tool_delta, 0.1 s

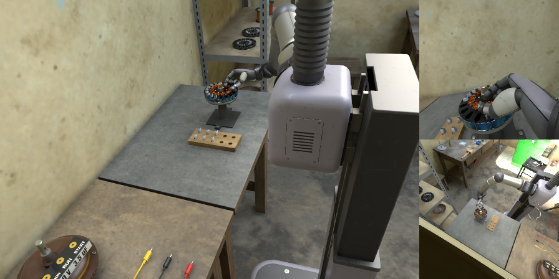R 12 624 1149, -68 39 -62, -72 -20 67, 8, tips 13 24 104, 13 54 105, 5 37 62, -9 34 55. Base. Camera 1586, -7 61 79, 99 11 0

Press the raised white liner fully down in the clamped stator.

R508504499498501505501t500500500i500499500m500500500r501500502 B500500500
